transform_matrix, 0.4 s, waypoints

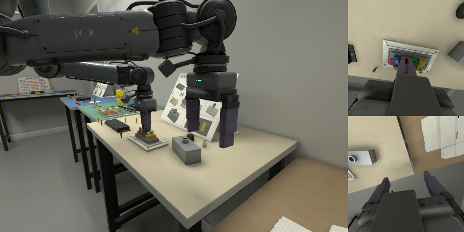R 268 -369 154, 0 0 -100, -14 -99 0, 94. L 327 11 57, 0 0 -100, 0 -100 0, 6. Base. Camera 2 -600 280, 59 77 -25, 79 -61 -2
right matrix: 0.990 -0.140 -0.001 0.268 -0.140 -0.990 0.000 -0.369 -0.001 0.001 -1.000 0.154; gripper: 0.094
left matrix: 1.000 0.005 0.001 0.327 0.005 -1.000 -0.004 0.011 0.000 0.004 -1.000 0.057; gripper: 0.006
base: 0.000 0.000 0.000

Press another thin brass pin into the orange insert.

right matrix: 0.990 -0.140 -0.001 0.268 -0.140 -0.990 0.000 -0.369 -0.001 0.001 -1.000 0.155
left matrix: 1.000 0.007 0.002 0.326 0.007 -1.000 -0.003 0.011 0.002 0.003 -1.000 0.058; gripper: 0.021
